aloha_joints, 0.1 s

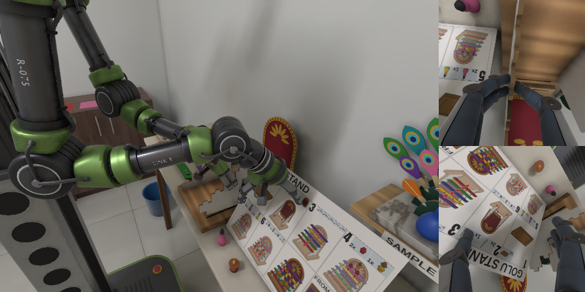R joints 21 -20 121 -3 -52 -153, 433 -323 238, 29 16 -94, -74 66 -11, 126, tips 0 -75 146, 12 74 147, -12 74 147. L joints -59 17 67 -40 -106 -26, 428 -128 151, 43 -3 -90, 2 100 -2, 0, tips 0 8 144, 12 -9 146, -12 -10 146. Torso joints 814. Base. Camera 108 -662 666, 40 76 -51, 88 -47 -1
[-1.028, 0.298, 1.163, -0.693, -1.850, -0.449, 0.00, 0.000, 0.008, 0.144, 0.012, -0.009, 0.146, -0.012, -0.010, 0.146, 0.364, -0.344, 2.116, -0.044, -0.913, -2.663, 1.00, 0.000, -0.075, 0.146, 0.012, 0.074, 0.147, -0.012, 0.074, 0.147, 0.814, 0.000, 0.000, 0.000]

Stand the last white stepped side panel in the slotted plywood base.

[-1.027, 0.302, 1.143, -0.685, -1.837, -0.438, 0.00, 0.000, -0.006, 0.138, 0.012, 0.005, 0.138, -0.012, 0.004, 0.139, 0.364, -0.344, 2.117, -0.044, -0.913, -2.662, 1.00, 0.000, -0.075, 0.146, 0.012, 0.074, 0.147, -0.012, 0.074, 0.147, 0.814, 0.000, 0.000, 0.000]
